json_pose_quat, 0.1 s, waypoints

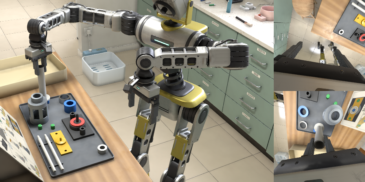R 432 -415 1047, 1 0 -100, 100 5 1, 30. L 456 177 1127, 0 0 -100, -21 -98 0, 110. Camera 1332 833 1909, -66 -52 -54, -64 77 4
{"right": {"position": [0.432, -0.415, 1.047], "rotation": [0.004, 0.688, 0.726, 0.001], "gripper": 0.030}, "left": {"position": [0.456, 0.177, 1.127], "rotation": [0.001, 0.995, -0.104, 0.001], "gripper": 0.110}}

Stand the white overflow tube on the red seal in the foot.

{"right": {"position": [0.391, -0.332, 1.100], "gripper": 0.024}}
